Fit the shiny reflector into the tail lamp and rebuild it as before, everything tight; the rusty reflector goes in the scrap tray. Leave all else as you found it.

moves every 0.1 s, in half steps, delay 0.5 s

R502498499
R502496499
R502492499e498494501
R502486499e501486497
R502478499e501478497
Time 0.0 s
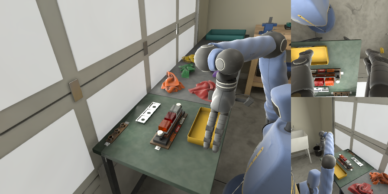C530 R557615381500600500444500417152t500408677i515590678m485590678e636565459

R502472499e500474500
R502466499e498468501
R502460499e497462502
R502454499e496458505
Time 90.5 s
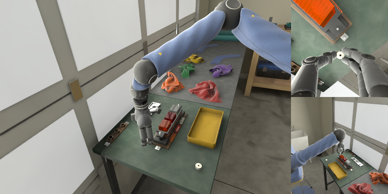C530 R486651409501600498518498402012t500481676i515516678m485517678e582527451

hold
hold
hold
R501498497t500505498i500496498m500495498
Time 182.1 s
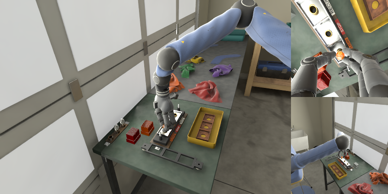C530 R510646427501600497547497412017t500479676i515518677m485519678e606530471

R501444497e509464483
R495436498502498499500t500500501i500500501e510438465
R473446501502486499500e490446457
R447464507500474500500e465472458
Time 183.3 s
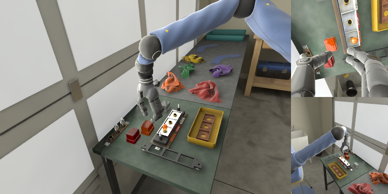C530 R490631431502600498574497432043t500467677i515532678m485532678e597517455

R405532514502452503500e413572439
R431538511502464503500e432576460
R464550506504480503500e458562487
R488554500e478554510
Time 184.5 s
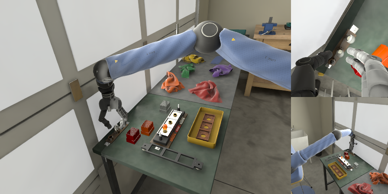C530 R446650440501600500600499503043t500467677i515532678m485532678e555542428

R501500502t500505500i500495500m500496500
R500502504498500501500t500513500i500487500m500488500
R502500503t500513500i500487500m500488500
Rt500504499i500497499m500493500
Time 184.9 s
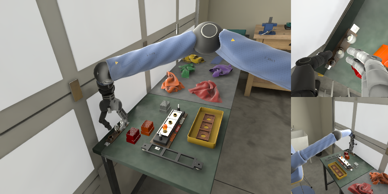C530 R446652440501600500600499503043t500467677i515532678m485532678e555543428

Rt500506498i500495498m500496499
Rt500512496i500491497m500492497
Rt500514496i500489497m500491497
R501498497t500508498i500494499m500492498
Rt500509497i500495499m500490497
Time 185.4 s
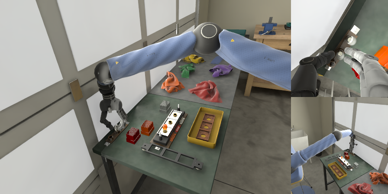C530 R446652441501600499600499503023t500477677i515522679m485523678e556543429

Rt500510496i500494498
Rt500511496i500493498m500489497
hold
Rm500489496
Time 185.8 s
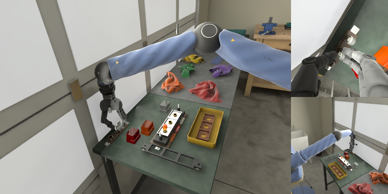C530 R446652441501600499600500503014t500482676i515516677m485521678e556543430

R501494497
R501480497
R503464498
R508448498500498500500
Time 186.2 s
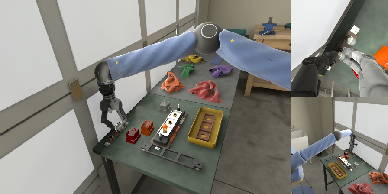C530 R446652441501600499600499503014t500482676i515516677m485520678e556543429

R515442498500496500500
R543448499502490499500
R573458500502482499500
R601466501500476500500
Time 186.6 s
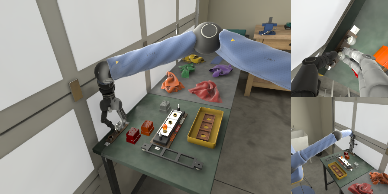C530 R446651441501600499600499503014t500482676i515516677m485520678e556543429

R617472501499472498500t500512495i500492497m500488496
R625478502499470498500t500514494i500491496m500487495
R624482500499468498500t500515494m500486495
R625488502499468498500
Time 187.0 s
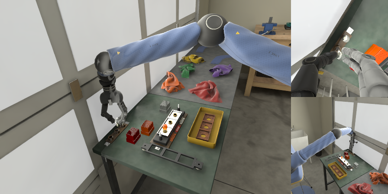C530 R450640441501600500600499507014t500482676i515516677m485520678e561534430

R625492502499470498500i500490497e598468553
R625500503499470498500t500516494m500485495e598474548
R622506501498470497500e591486548
R606516501498474497500t500515494i500490496m500486495e576518558
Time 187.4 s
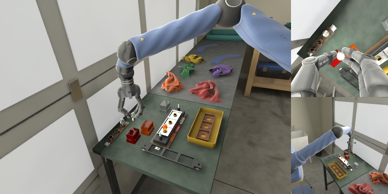C530 R473635442500600501596500526013t500482676i515515677m485520678e582521446

R582524500499480498500e556532556
R548530501499488498500t500513495i500492497m500487496e528530537
R521524497499494498500t500512495m500488496
R507518496t500507497i500496498m500491497
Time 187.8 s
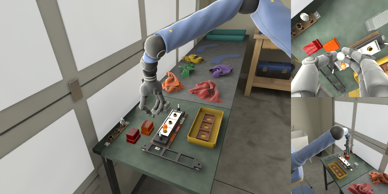C530 R500634442499600501588500548013t500482676i515515677m485520678e605513458

R503512498
hold
Rt500509497
Rt500510496i500494498m500490496
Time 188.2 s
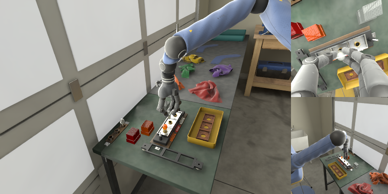C530 R518638443499600500580501560013t500482676i515515677m485520678e619516469

Rt500511496
R500498496
R498502497502500499500
R499506498
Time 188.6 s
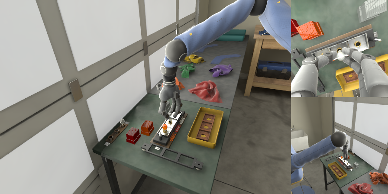C530 R519642443500600500579500561014t500481676i515516677m485520678e619518470

R499508498
R500506496
hold
R502498495
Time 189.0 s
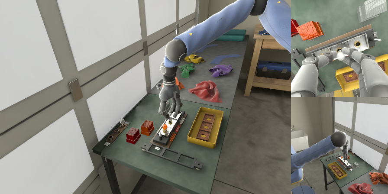C530 R519642443500600500579500561014t500482676i515515677m485520678e619518470

R503498498
R503498501
R501498502
R497498499
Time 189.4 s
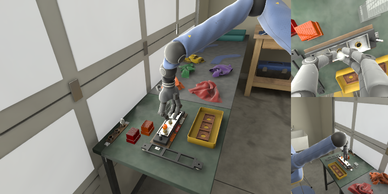C530 R518644443501600500579499561014t500482676i515516677m485520678e617519470

hold
R500500496
hold
R503502496
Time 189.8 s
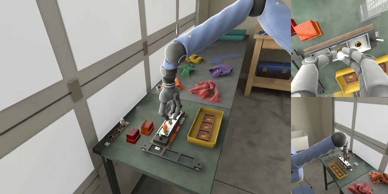C530 R519644443501600500579499561014t500482676i515516677m485520678e618519470

R501504497
R501506497
R501506497
R501506497
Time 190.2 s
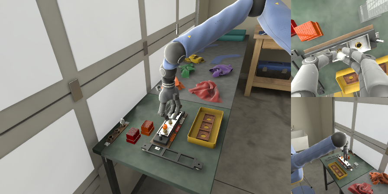C530 R518644443501600500579499561014t500482676i515516677m485520678e617519470

R501496497t500514494i500494498m500490497
Rt500515494i500493498m500489497
hold
hold
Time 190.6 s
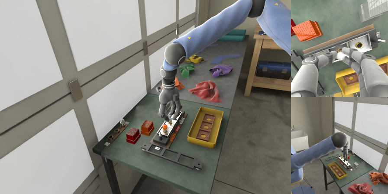C530 R518646443501600500579499561014t500482676i515516677m485520678e617520470

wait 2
Rt500512495i500494498m500491497
R503496498t500505498i500498499m500496499
Rt500499500i500501500m500501500
Rt500498500i500502500m500502500
Rt500498500i500504500m500504500
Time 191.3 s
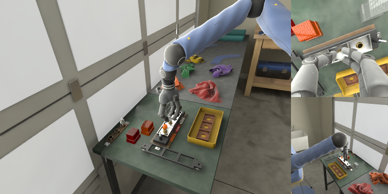C530 R518646443501600500579499561013t500481676i515515677m485519678e617520470

Rt500497500i500505500m500504500
Rt500494499i500510500m500506500
Rt500494499i500508501m500504500
Rt500496500
Rt500499500
hold
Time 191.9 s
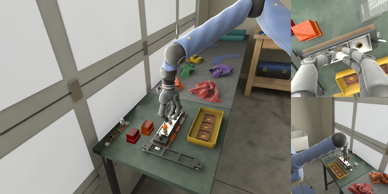C530 R519646443501600500579499561019t500478677i515516677m485521678e617520470

Ri500501500
hold
hold
hold
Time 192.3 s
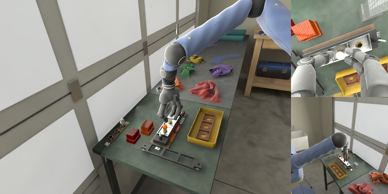C530 R519646443501600500579499561032t500472676i515526678m485526678e617520470

hold
hold
R501496497
R503494496500498500500
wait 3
R500498496t500506500i500494500m500494500
R498498497500502500500t500511500i500489500m500489500
Rt500505500i500497500m500497500
Rt500507498i500495499m500495499
Rt500515493i500489495m500488495
Rt500525488i500480492m500480492
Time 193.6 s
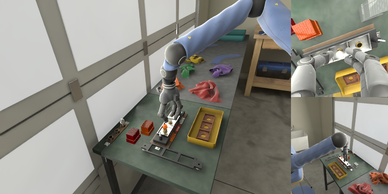C530 R519646443501600500579499562032t500472676i515526678m485526678e617520470

Ri500483493
R501496497500508500500t500518492i500489496m500486495
R501498497500516500500t500517493
R501498497500526500500
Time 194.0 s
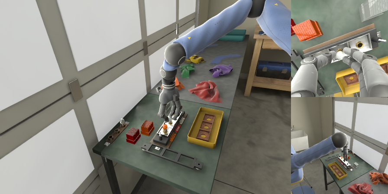C530 R518646442501600500579499561018t500479676i515520678m485520678e617520470

R501498497500534500500
R502498499500536500500
R501498497501536502500t500520491i500487495m500484494
R501498497501538502500t500523489i500485494m500482493
